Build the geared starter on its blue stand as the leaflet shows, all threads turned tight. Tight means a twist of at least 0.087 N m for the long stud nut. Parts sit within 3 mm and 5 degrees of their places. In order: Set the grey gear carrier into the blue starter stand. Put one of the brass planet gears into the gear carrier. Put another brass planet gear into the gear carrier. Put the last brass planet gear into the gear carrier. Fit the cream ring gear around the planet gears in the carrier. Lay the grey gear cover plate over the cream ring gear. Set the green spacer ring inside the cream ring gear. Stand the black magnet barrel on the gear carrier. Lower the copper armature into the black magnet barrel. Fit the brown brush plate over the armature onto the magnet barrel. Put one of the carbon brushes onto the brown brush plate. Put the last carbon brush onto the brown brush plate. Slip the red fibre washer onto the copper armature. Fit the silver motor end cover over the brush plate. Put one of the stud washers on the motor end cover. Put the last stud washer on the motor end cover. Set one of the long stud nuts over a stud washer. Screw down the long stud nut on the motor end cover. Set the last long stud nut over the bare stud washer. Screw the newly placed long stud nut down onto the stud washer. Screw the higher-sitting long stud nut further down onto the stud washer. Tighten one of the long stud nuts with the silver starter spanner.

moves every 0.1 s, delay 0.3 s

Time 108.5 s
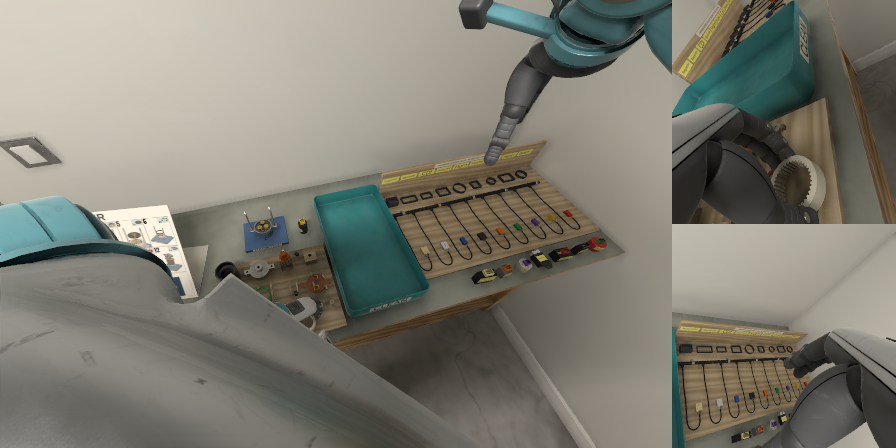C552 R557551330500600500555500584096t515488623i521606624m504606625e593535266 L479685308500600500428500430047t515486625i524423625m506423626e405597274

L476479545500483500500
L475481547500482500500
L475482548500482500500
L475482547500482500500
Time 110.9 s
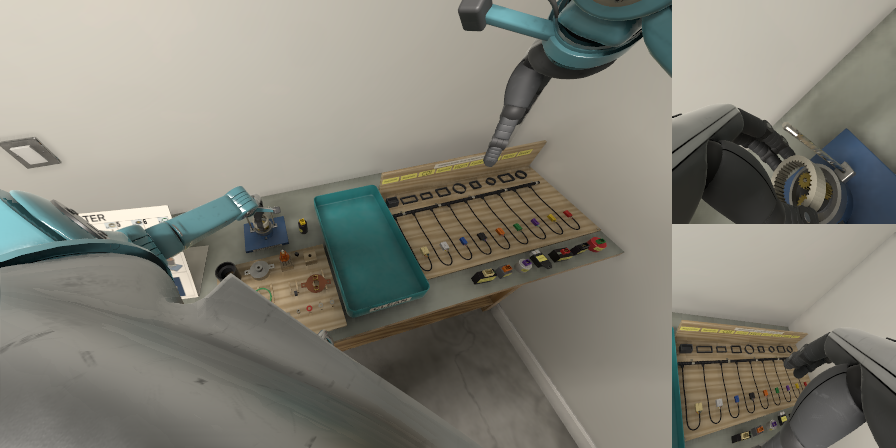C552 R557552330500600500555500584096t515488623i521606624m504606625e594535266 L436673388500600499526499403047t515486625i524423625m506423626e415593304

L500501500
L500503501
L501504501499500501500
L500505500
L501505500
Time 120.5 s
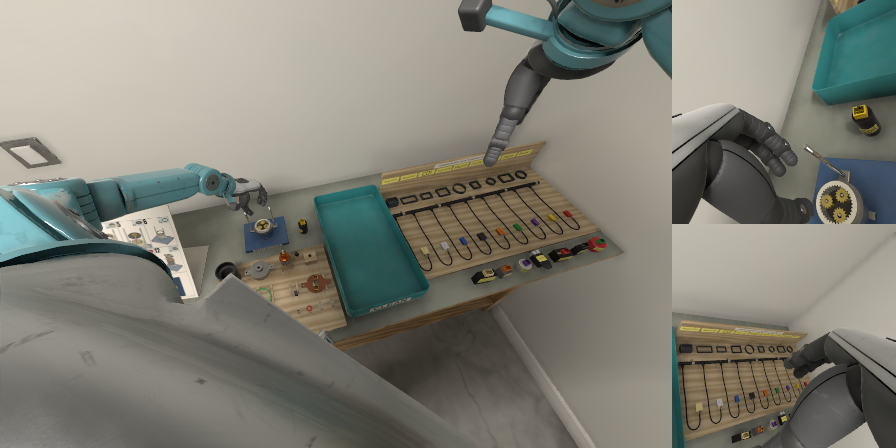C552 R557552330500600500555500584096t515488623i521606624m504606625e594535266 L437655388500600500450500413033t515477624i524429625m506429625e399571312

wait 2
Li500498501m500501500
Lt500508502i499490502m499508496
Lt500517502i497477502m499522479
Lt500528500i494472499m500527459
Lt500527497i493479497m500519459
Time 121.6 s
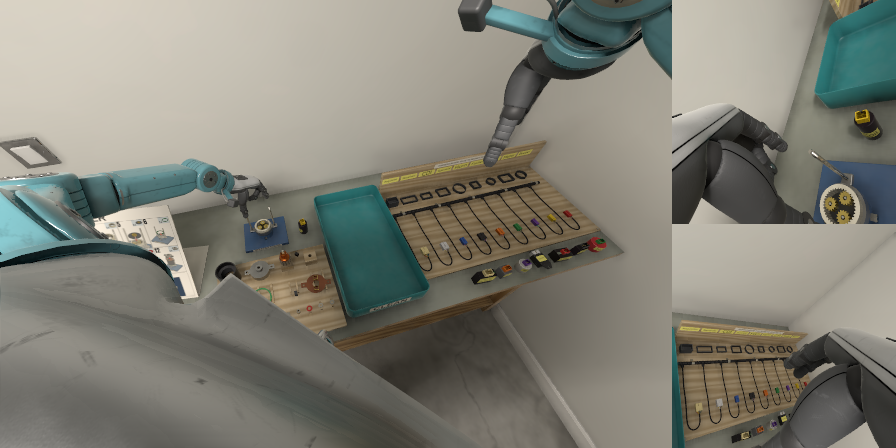C552 R557552330500600500555500584096t515488623i521606624m504606625e594535266 L437653388500600499450500413058t515502625i519401626m505457588e398569312

hold
hold
hold
hold
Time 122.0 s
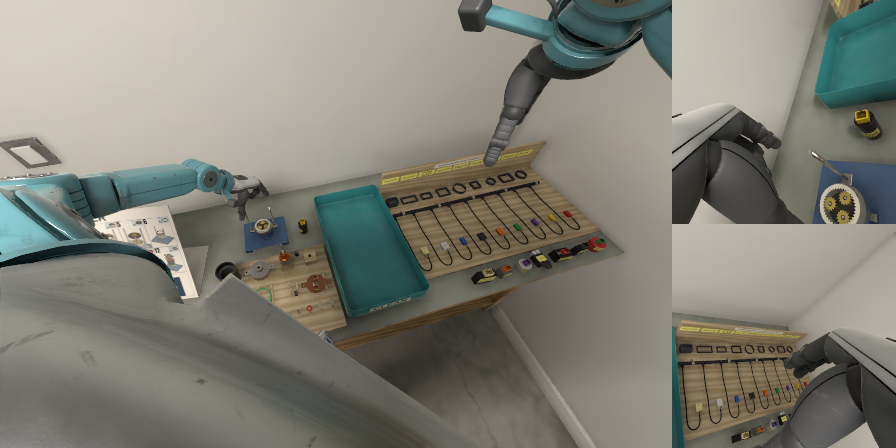C552 R557552330500600500555500584096t515488623i521606624m504606625e594535266 L437653388500600499450500413071t515512623i515396624m506457575e398569312

hold
L498504490500498500500t500492501i500505501
L495508479500496500500t500486501i500511501
L494512470500495500500t500485500i500512501
L495513467500494500500t500487494
L495514465500494499500t500488488i500508491
L494514465501494499500t501488484i500510486
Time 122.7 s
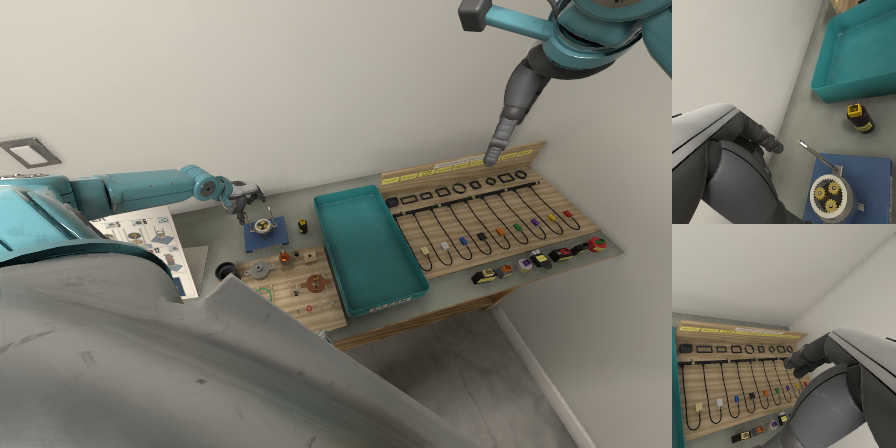C552 R557552330500600500555500584096t515488623i521606624m504606625e594535266 L435656383500600500453500412056t515502624i515405626m506457575e396568310

L493515464501493500500t501491487i501511483
L492515464500493500500t501489493i501509489
L493514465500493500500t501490497i502510495
L493514465500494500500t500498499i500498501
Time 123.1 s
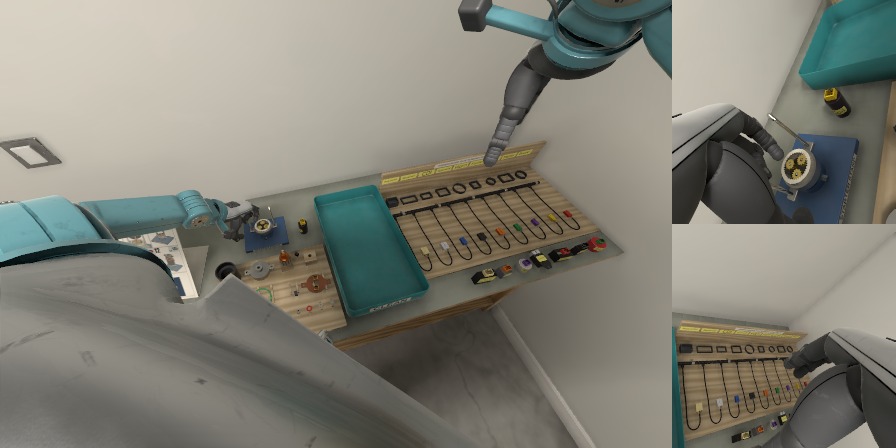C552 R557552330500600500555500584096t515488623i521606624m504606625e594535266 L433661368501600500461501408033t516486611i515419616m506457575e391570300

L493515465500494501500t500497499i500501499m500500498
L493515465500493500500t500500499i500505499m500500499
L493514465500493500500t500499500
L493514465500494500500t501499500m500500501
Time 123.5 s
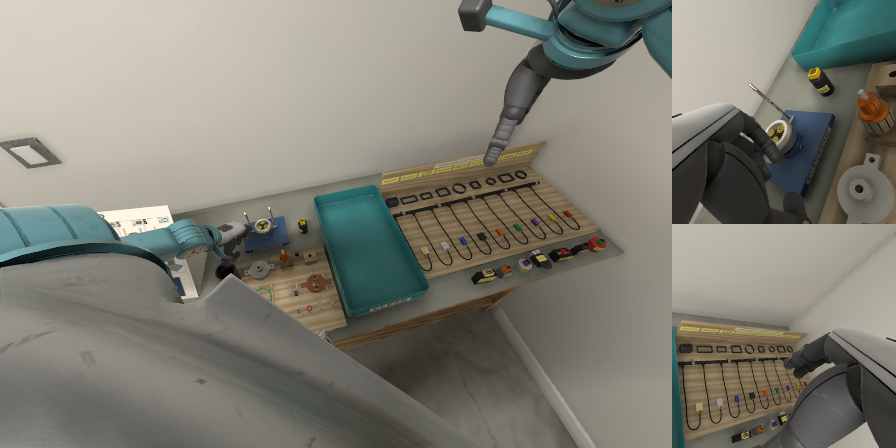C552 R557552330500600500555500584096t515488623i521606624m504606625e594535266 L430667353501600500470501405022t517478606i516425609m506457575e389578283

L494514465501494500500t500499500i500501499
L494515465501493500500t500496500i500502499m500500499
L494515465500493500500t500498500i500500501m500500501
L494516467500494500500t500500499i500502500m500500499
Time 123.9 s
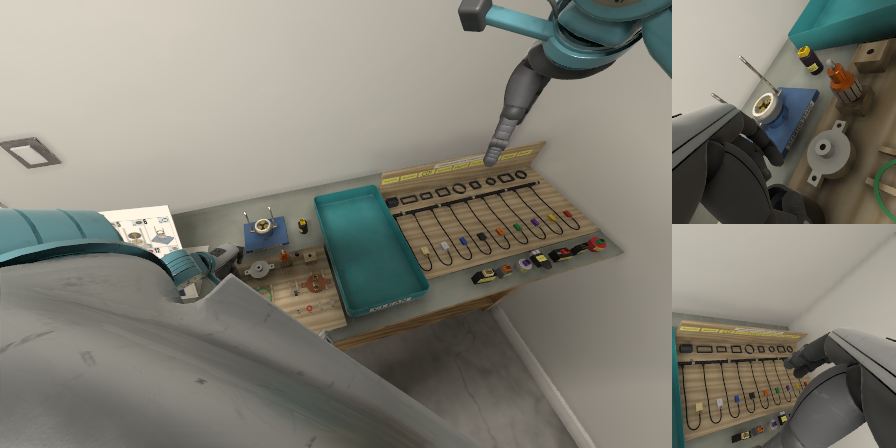C552 R557552330500600500555500584096t515488623i521606624m504606625e594535266 L427673339501600501480501402018t517477606i517431608m506457574e391583265

L496520477t500500501i500499500m500500501
L498522488500498500500t500500501
L500514497i500499500
hold
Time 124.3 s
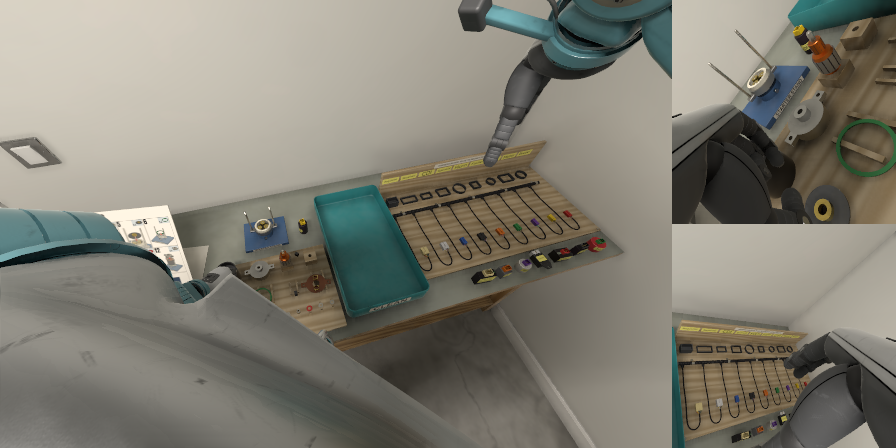C552 R557552330500600500555500584096t515488623i521606624m504606625e594535266 L425680325501600502489502401015t517475606i517432608m506457574e398587249

hold
L500500500
hold
L499504500
L498511500
L497518499
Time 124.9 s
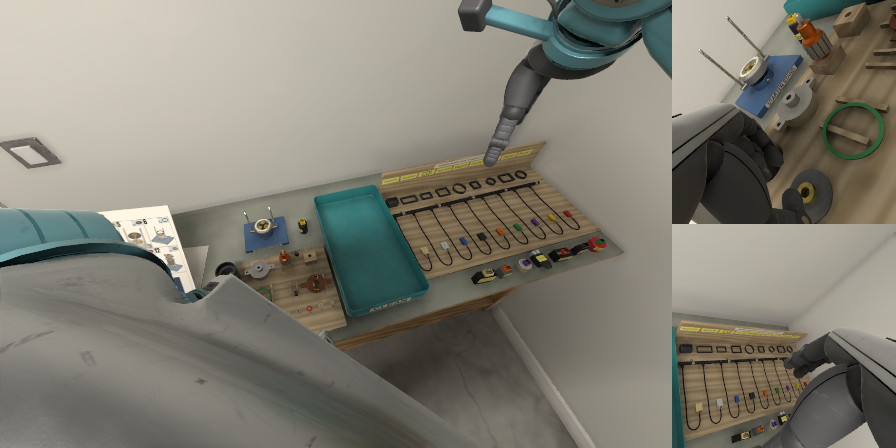C552 R557552330500600500555500584096t515488623i521606624m504606625e594535266 L425685323501600502490502401015t517474607i517431607m506457574e402590247

L498519499
L499517499
L500512500
L500507500
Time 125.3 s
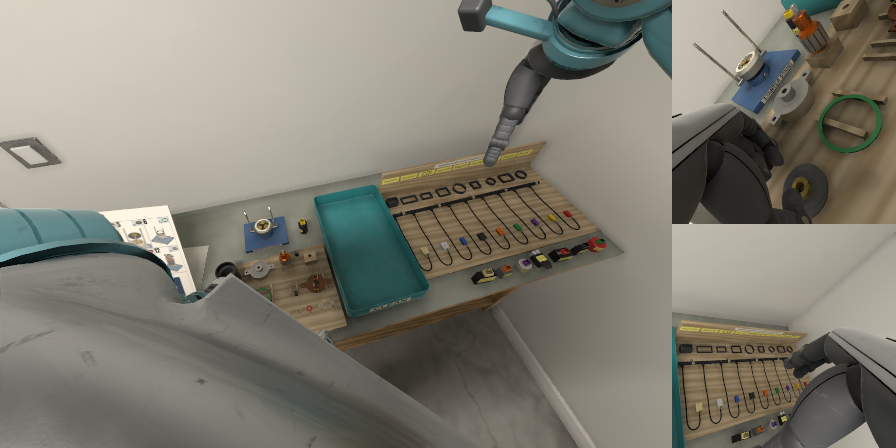C552 R557552330500600500555500584096t515488623i521606624m504606625e594535266 L424689323501600502490502401015t517474607i517431607m506457574e403592248

hold
hold
Lt500501500
hold
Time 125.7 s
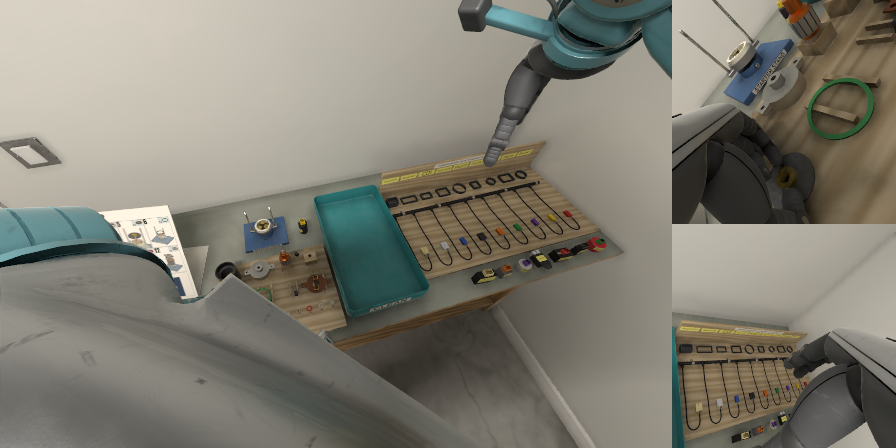C552 R557552330500600500555500584096t515488623i521606624m504606625e594535266 L424694323501600502490502401015t517474607i517431607m506457574e406595250

Lt501498500i500502500
Lt501495500i501505500
hold
Li500505500
Li500505500
Lt500499500i500499500
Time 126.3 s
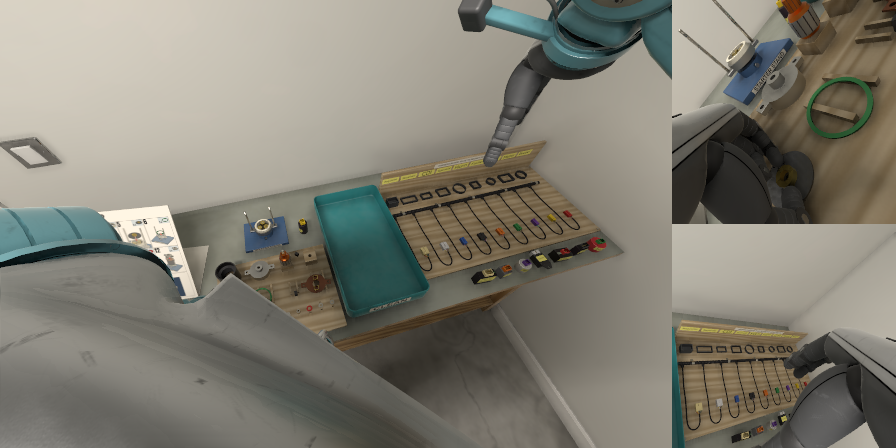C552 R557552330500600500555500584096t515488623i521606624m504606625e594535266 L423694323501600501490501401011t517472606i518434607m506457574e406595250

Lt500498500
Lt500501500i500501500
Lt500500499i501505499m500500497
Lt500500499
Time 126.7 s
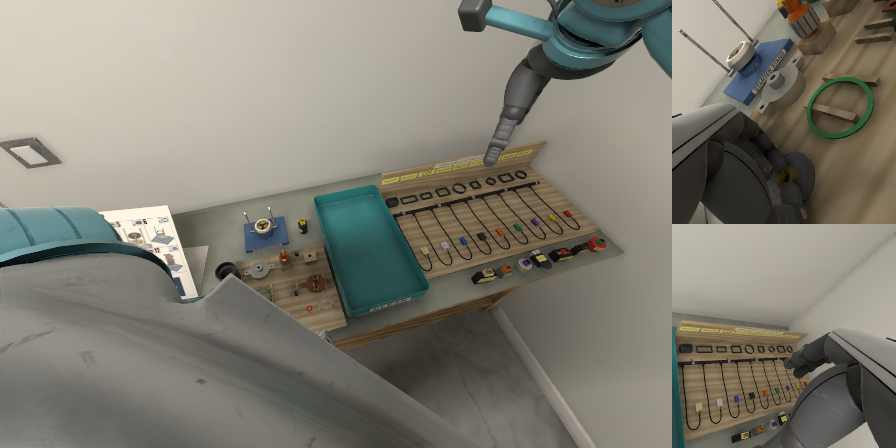C552 R557552330500600500555500584096t515488623i521606624m504606625e594535266 L423694323501600501490502401007t518469606i518437608m506457574e406595250

Lt500498499i500504499m500500497
Lt500497499i500503499m500500497
Lm500500497
Li500504499m500500497
Li501504499m500500497
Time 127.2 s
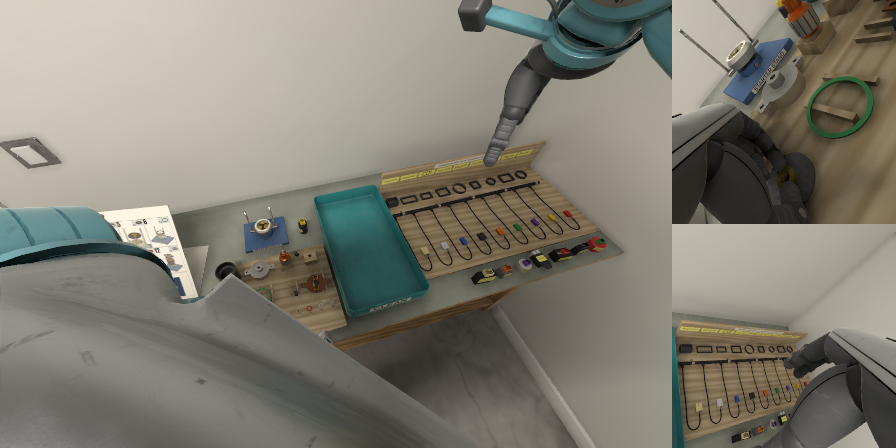C552 R557552330500600500555500584096t515488623i521606624m504606625e594535266 L423694323501600501490502401006t518469606i518439607m506457572e406595250

Lm500500497
L500497500
L499492500m500499498
L500480502
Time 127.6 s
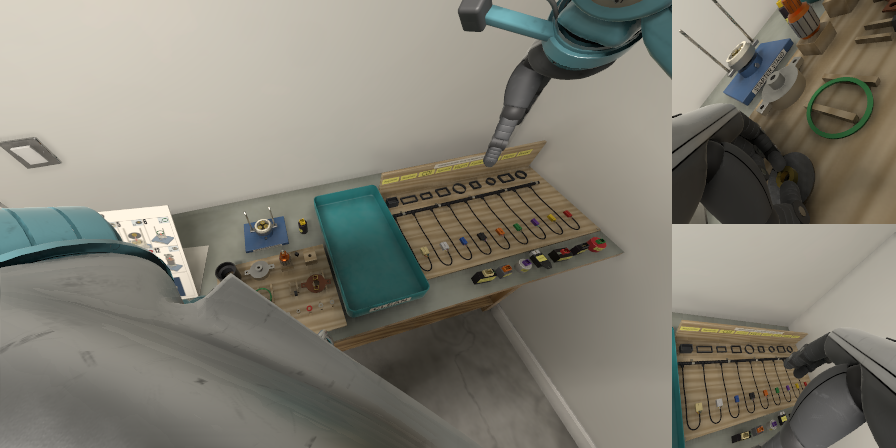C552 R557552330500600500555500584096t515488623i521606624m504606625e594535266 L424694323501600502490502401005t518468606i518439608m506457568e406595250

L501466504e478479497
L503458513500501499500e474477505
L505459528500502499500
L508465541500503500500
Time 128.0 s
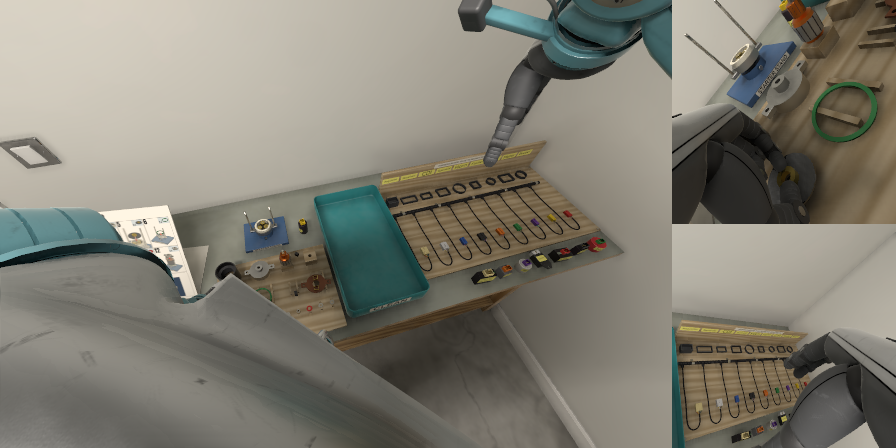C552 R557552330500600500555500584096t515488623i521606624m504606625e594535266 L423690323501600501490502401006t518468606i518439608m506456565e404593248

L510472548501504500500
L510476551501504500500
L510478552501503500500
L510478553501503500500
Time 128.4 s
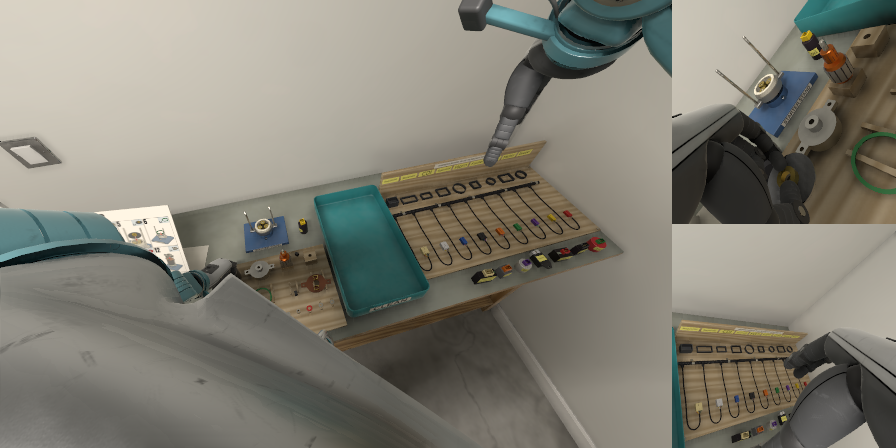C552 R557552330500600500555500584096t515488623i521606624m504606625e594535266 L425674333501600502487502401006t518468606i518439608m506456565e394585255

L510478553501504499500
L511477552501504499500
L511478552501504500500
L511479552501503500500
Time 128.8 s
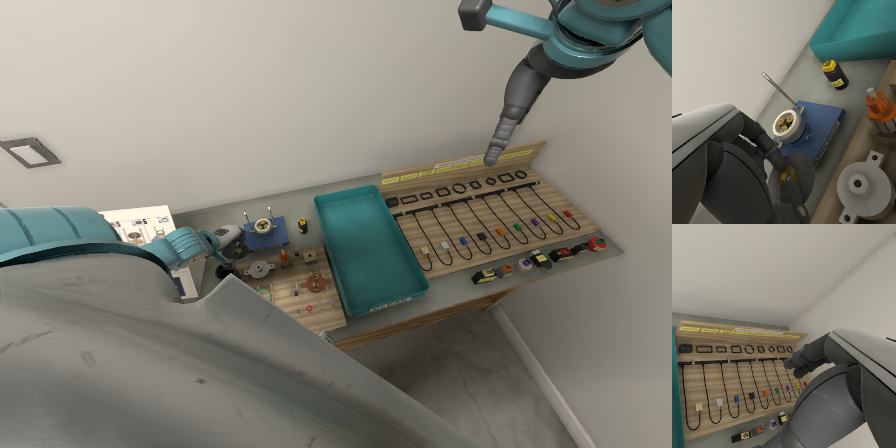C552 R557552330500600500555500584096t515488623i521606624m504606625e594535266 L430664355501600503482503402006t518468606i518439608m506456565e391582275

L510480553501503500500
L508495542501503500500
L504521524
L502541508
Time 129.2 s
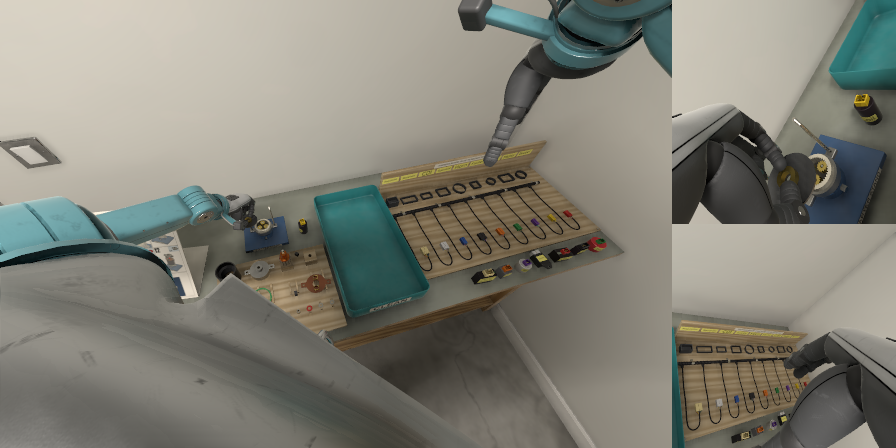C552 R557552330500600500555500584096t515488623i521606624m504606625e594535266 L434655377502600504477504403006t518468606i518439608m506456565e393577296

L501547501
L501543499
L501536499
L500524500
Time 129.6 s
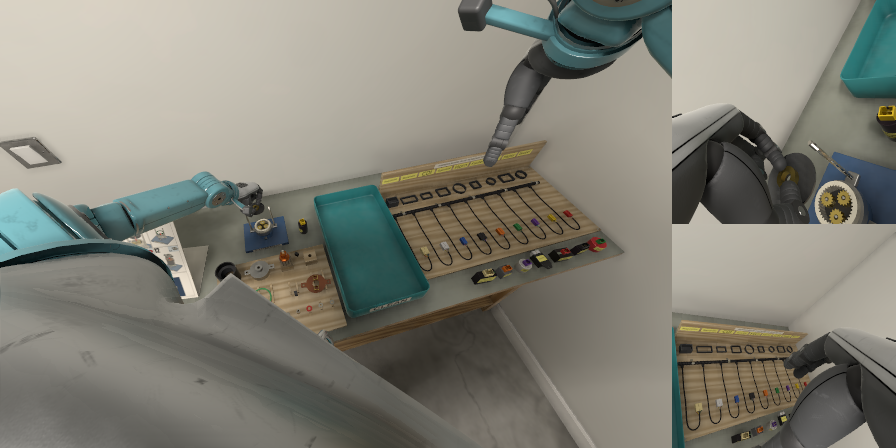C552 R557552330500600500555500584096t515488623i521606624m504606625e594535266 L436661389502600504474504403006t518468606i518439608m506456565e402581305

L499511500
L499503500
hold
hold
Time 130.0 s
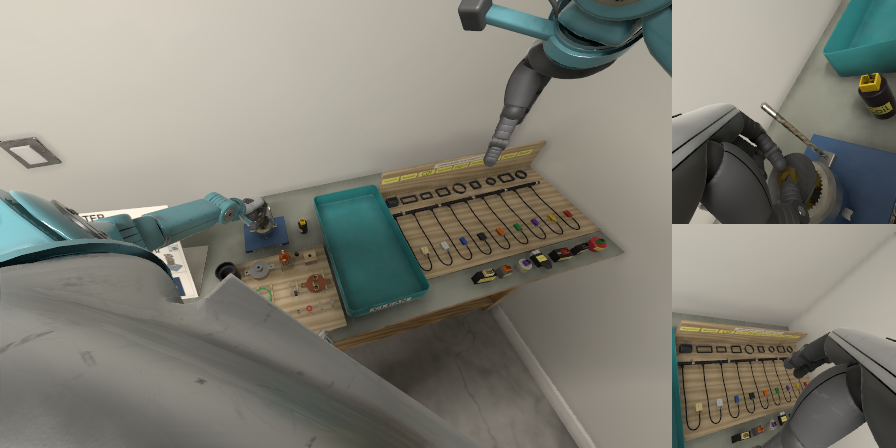C552 R557552330500600500555500584096t515488623i521606624m504606625e593535266 L436676389502600504474505403006t518468606i518439608m506456565e410588307

hold
L500501500499500499500
L500502500
L499502500499500499500
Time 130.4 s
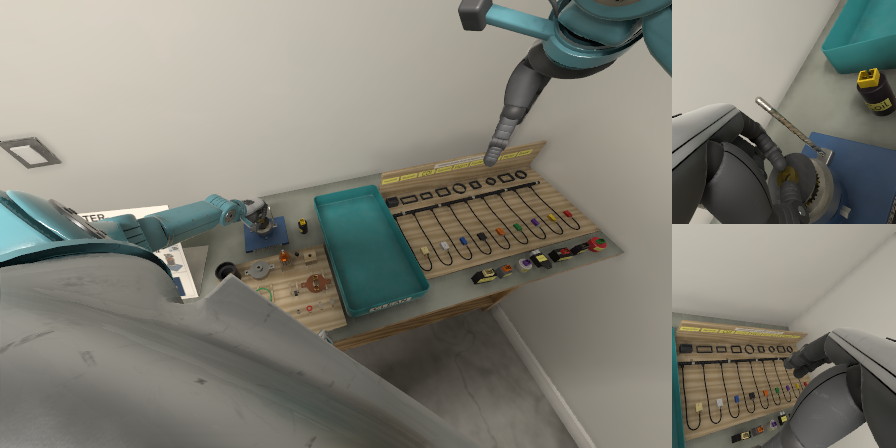C552 R557552330500600500555500584096t515488623i521606624m504606625e594535266 L436677389502600505474505403006t518468606i518439608m506456565e411588307

L500503500499500499500
L500502500499500499500
L500502500499500499500
L500503500498500499500
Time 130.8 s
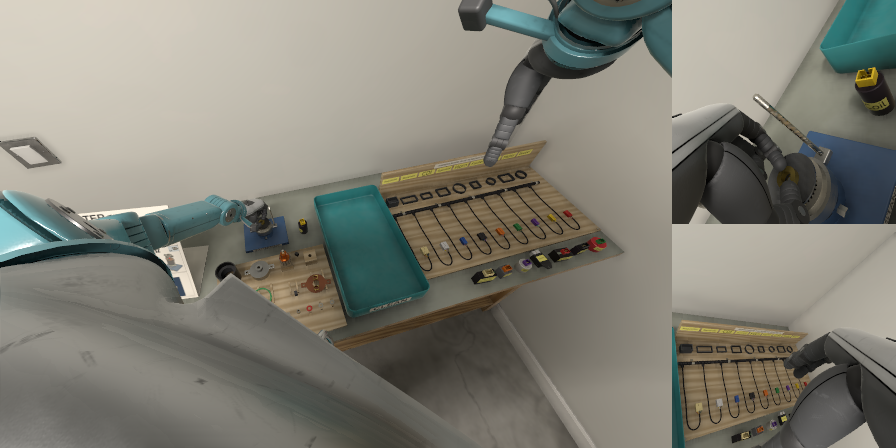C552 R557552330500600500555500584096t515488623i521606624m504606625e594535266 L436678388503600503474504403006t518468606i518439608m506456565e412588308

L500504500
L500504500499500499500
L500504500
hold
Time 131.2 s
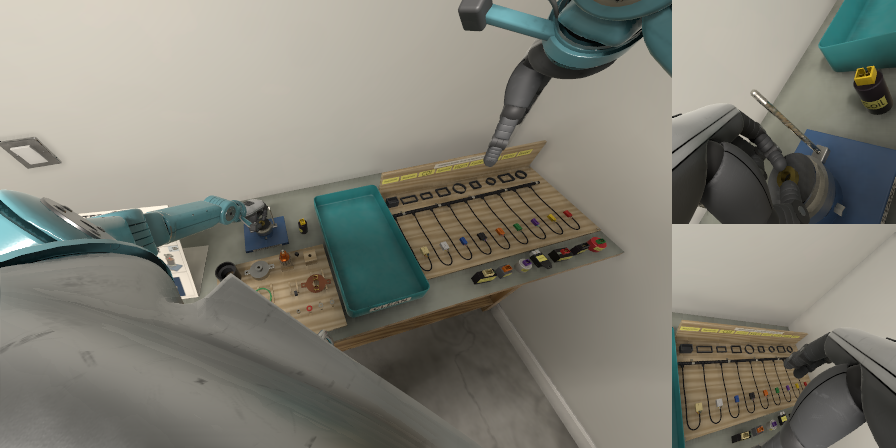C552 R557552330500600500555500584096t515488623i521606624m504606625e594535266 L436679389505600501474502403006t518468606i518439608m506456565e413587310

hold
Lt500499499i500505497m500500499
hold
hold
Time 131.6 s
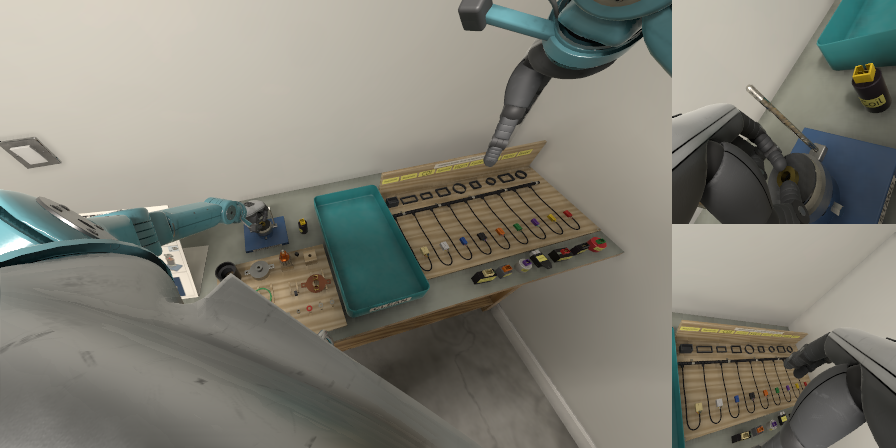C552 R557552330500600500555500584096t515488623i521606624m504606625e594535266 L436680388505600500474502403006t518468606i518439608m506456565e414588311

Lt500499500i500502499
Lt500499500i500500501m500500501
Lt500501500i500499501
Lt500502500i500498500
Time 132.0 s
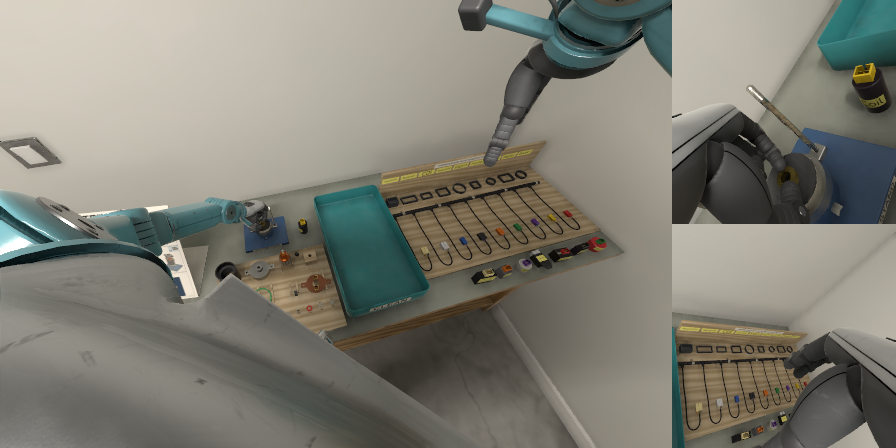C552 R557552330500600500555500584096t515488623i521606624m504606625e594535266 L436680389505600501474502403006t518468606i518439608m506456564e414588311

Lt500503500i500497500
Lt500503500i500496500
L500499500t499503500i499495500m500501504
Lm500500506
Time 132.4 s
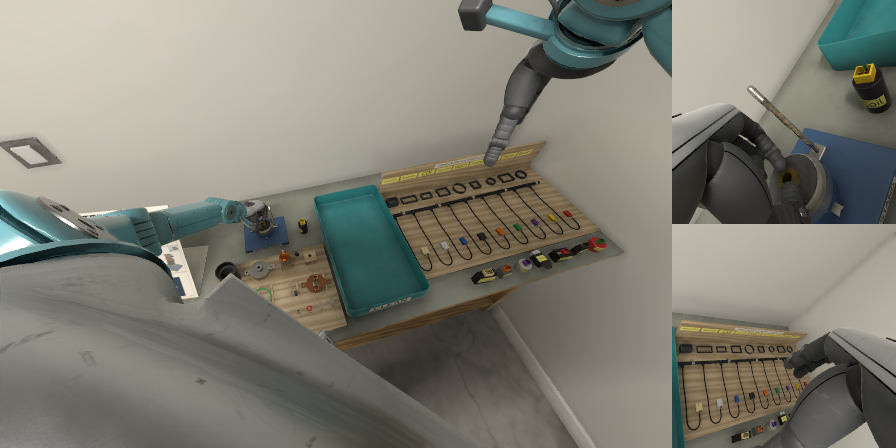C552 R557552330500600500555500584096t515488623i521606624m504606625e594535266 L436680389505600501474502403008t518470606i518438608m506456565e414588311

L500495500t499502500m500501507
L500491500m500500505
L500484500m500500503
L500476499m500500502
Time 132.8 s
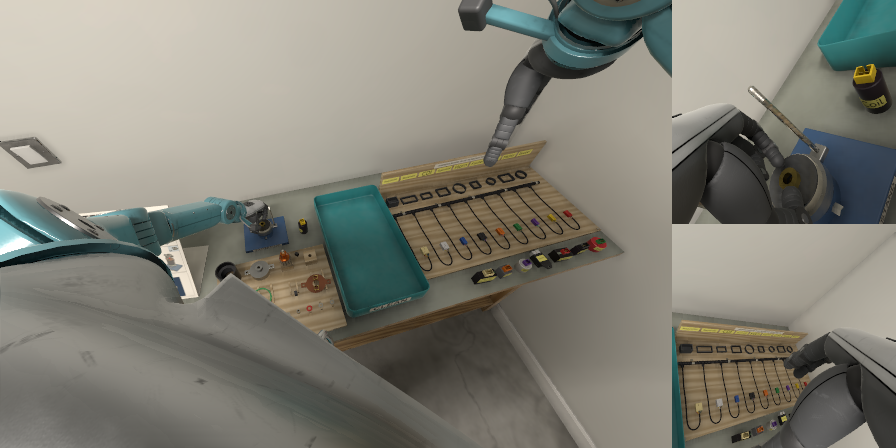C552 R557552330500600500555500584096t515488623i521606624m504606625e594535266 L436680389505600500474502403013t517473607i517433608m506456570e414588311

L500463500e474477497
L500455500e472471498
L500460500e477474499
L501471499e485481500
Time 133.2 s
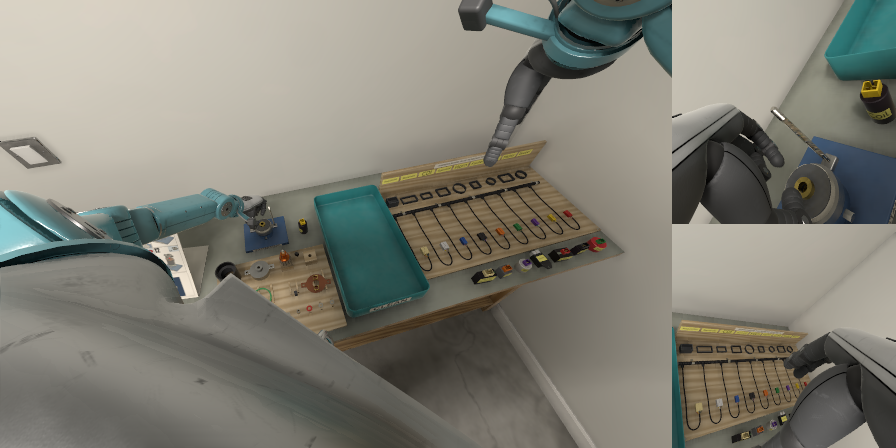C552 R557552330500600500555500584096t515488623i521606624m504606625e594535266 L436672388505600501474502403014t517474606i517432608m506457574e408585309

L501485499e492489499
Le498496500
L500500500
hold
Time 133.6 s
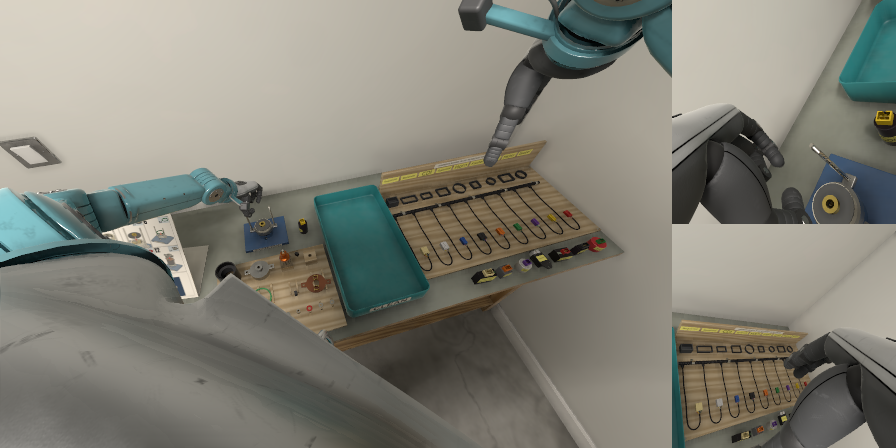C552 R557552330500600500555500584096t515488623i521606624m504606625e594535266 L436657388505600501474502403014t517474606i517432608m506457574e399574309

hold
L501505490500498499500t500505500i500495499
L502510477501496499500t498510500i499489499
L504516463501494499500t497513506i498486505
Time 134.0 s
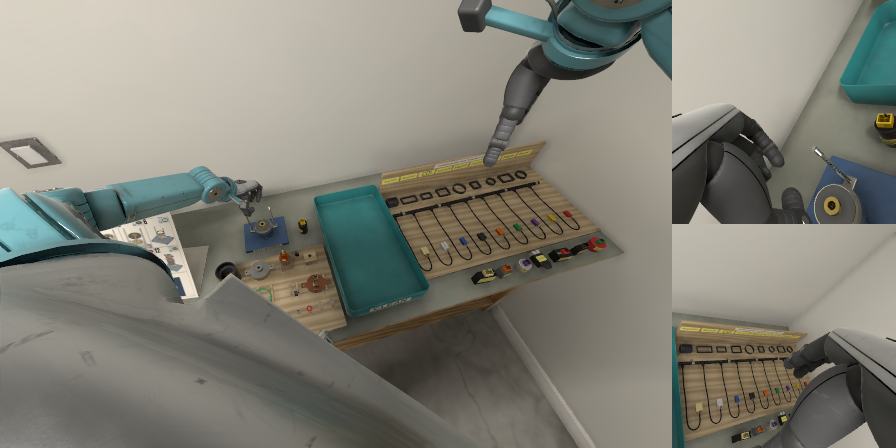C552 R557552330500600500555500584096t515488623i521606624m504606625e594535266 L437657388505600500474502403014t517474606i517432608m506457574e399574309

L505518454502492499500t498510505i498490506
L504520450503490498500
L503521449503490498500t501503502
L504521449503490499500t500501501
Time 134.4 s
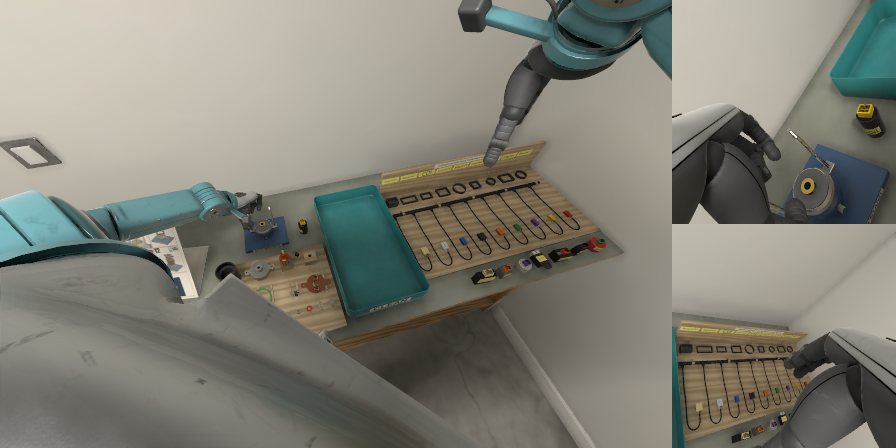C552 R557552330500600500555500584096t515488623i521606624m504606625e594535266 L438661378507600502481503402031t515484609i516420611m506457574e396577302

L504521449503490499500t500501501
L505521449503490499500
L505521449502491499500
L505521449502491499500
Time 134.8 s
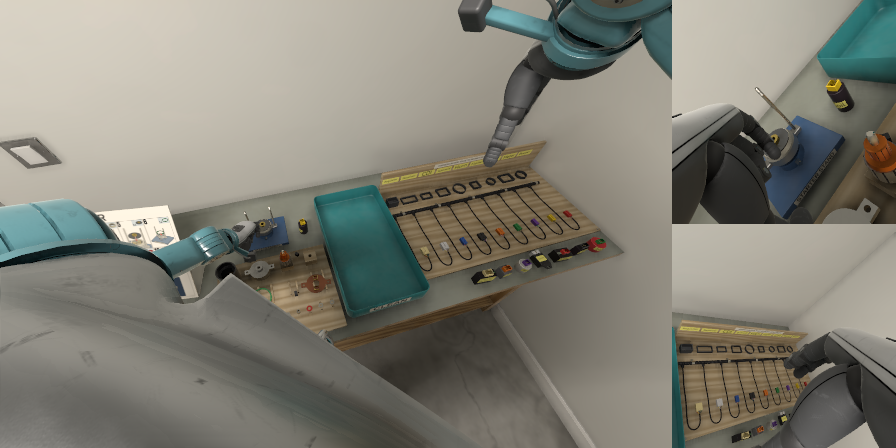C552 R557552330500600500555500584096t515488623i521606624m504606625e594535266 L440670356509599507495508400036t515489612i515418614m506457574e397590278

L505520451502491499500
L505516460502492499500
L504512472502494499500
L502507485
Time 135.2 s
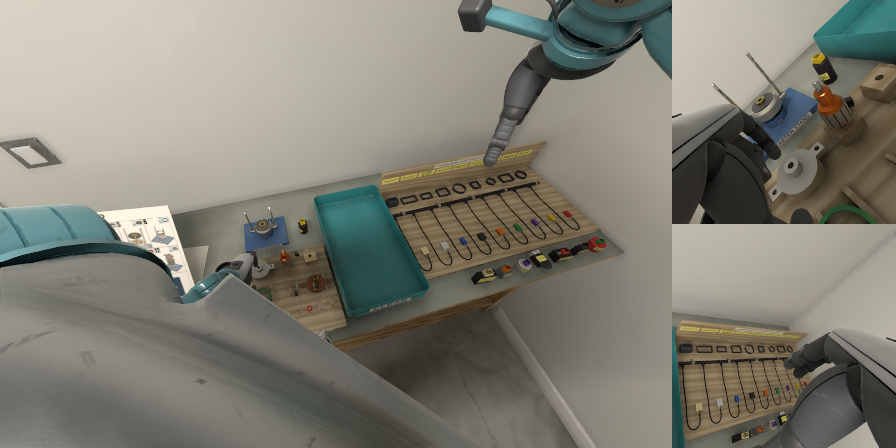C552 R557552330500600500555500584096t515488623i521606624m504606625e594535266 L441678335509599512509511401037t515489613i515418614m506457574e409598252

hold
hold
hold
hold
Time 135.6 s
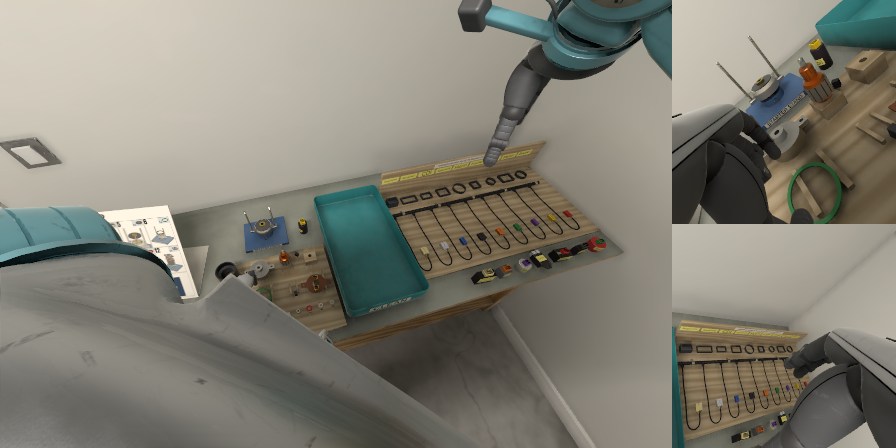C552 R557552330500600500555500584096t515488623i521606624m504606625e593535266 L442682325509598515516513402037t515489613i515418614m506457574e420599237

L502508502500500501500
L503516503499500502500
L503519504499500502500
L502518504
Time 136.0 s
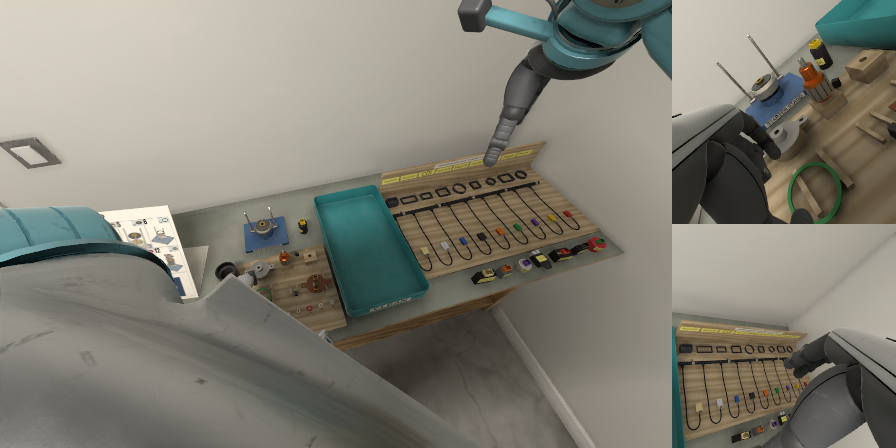C552 R557552330500600500555500584096t515488623i521606624m504606625e594535266 L443683325509598515516513402037t515489613i515418614m506457574e421599237

L502515502
L501510500
hold
L500501500
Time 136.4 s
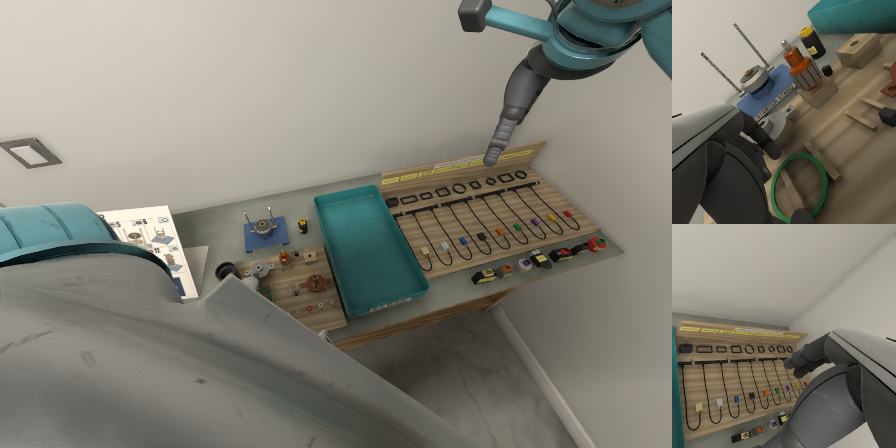C552 R557552330500600500555500584096t515488623i521606624m504606625e594535266 L444690327507599514516512402037t515489613i515418614m506457574e426603240

hold
hold
Lt501494494i501504495
Li500500499
hold
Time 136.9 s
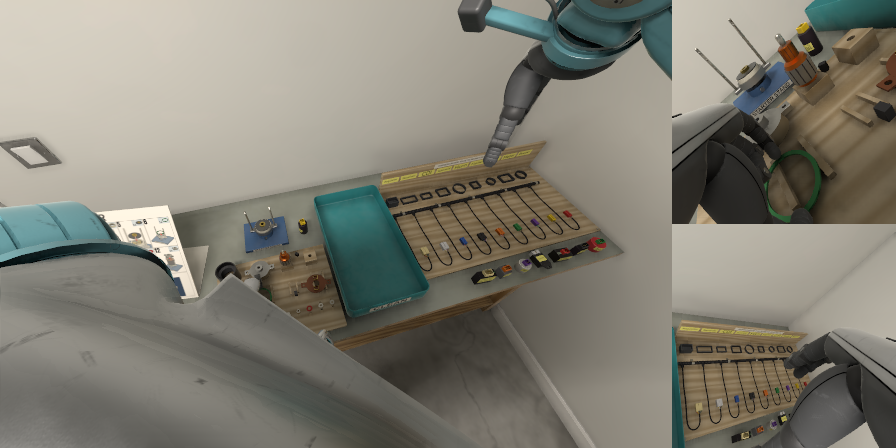C552 R557552330500600500555500584096t515488623i521606624m504606625e594535266 L444692327507599514516512402037t515489612i515418614m506457574e428604241

Lt499500502i500504500
L500500501t499500503i501508499m500500497
L500501501t499500503
L500502500t500497500i501506498m500500497
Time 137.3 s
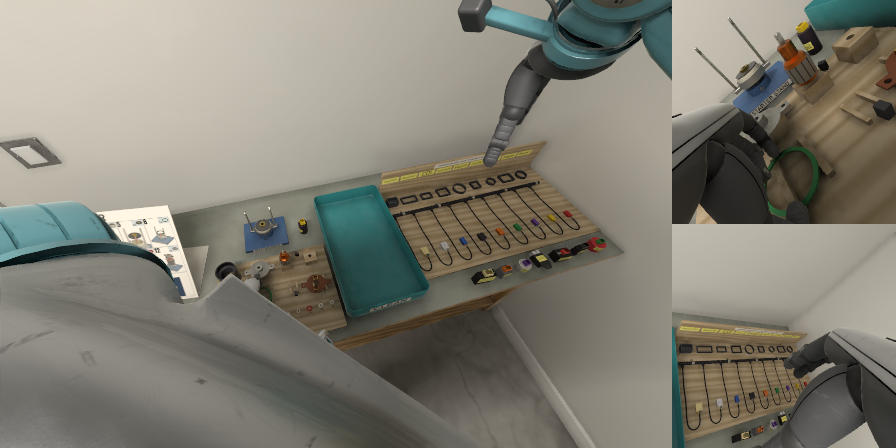C552 R557552330500600500555500584096t515488623i521606624m504606625e594535266 L444692327507599514516512402033t516485608i515415612m506457574e428604241

Lm500500497
Lm500500497
Lt500496499m500500497
L500501500
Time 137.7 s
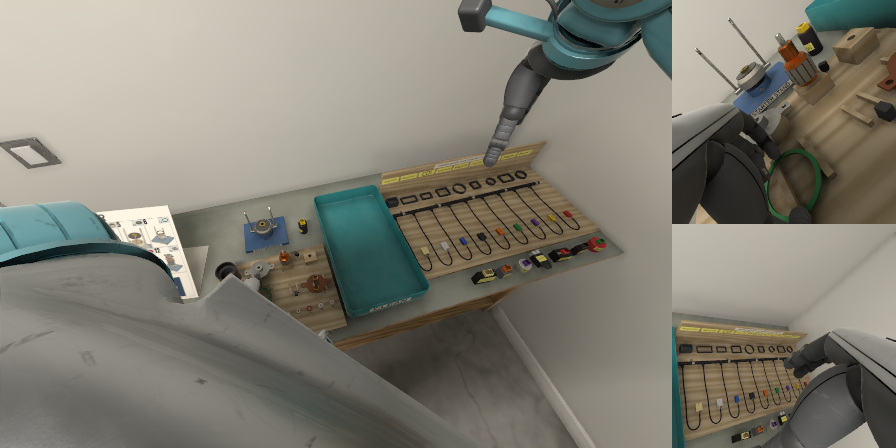C552 R557552330500600500555500584096t515488623i521606624m504606625e594535266 L444692327507599514516513402035t515488611i515419611m506457571e428604241

Lm500499498
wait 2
L500496502
L499490506
L498483519499499501500
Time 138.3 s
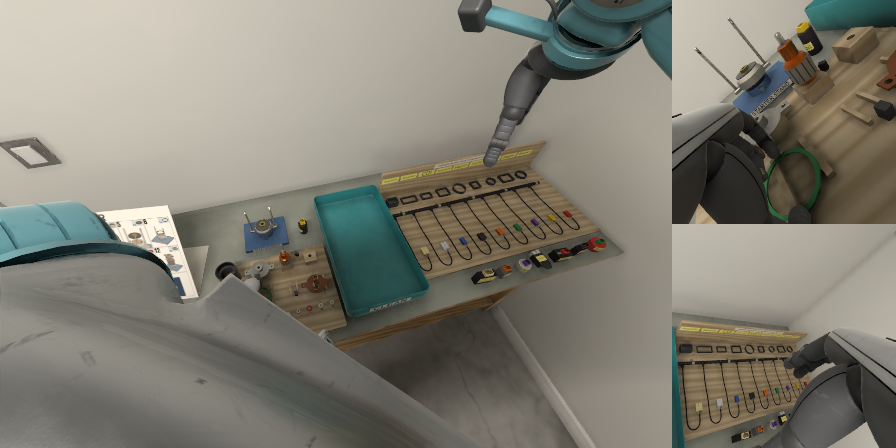C552 R557552330500600500555500584096t515488623i521606624m504606625e594535266 L444692327507599514516512402035t515487610i515418611m506456567e428604241

L497476534498498501500e474498528
L496472543497498501500e470498538
L495470547496498502500
L495469548496498502500
